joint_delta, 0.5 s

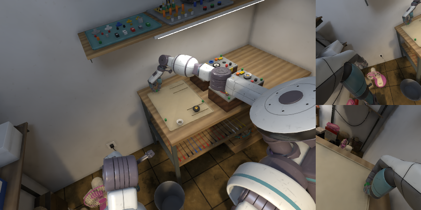R joints 124 15 -83 22 115 -70 -62, 1050 -168 31, 0 0 -100, 46 89 1, 0, tips 21 43 153, 24 73 155, 9 54 87. L joints 38 82 42 129 88 -98 33, 513 456 293, 0 0 -100, -100 0 0, 119, tips 21 14 152, 30 -130 154, 6 -130 154. Torso joints 270. Base. Camera 130 503 944, 59 -42 -69, -69 -71 -16

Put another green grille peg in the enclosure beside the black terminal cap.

R513500506500493486509500t501506499i501494498m500500493 L500500500500500501500500 B500500500
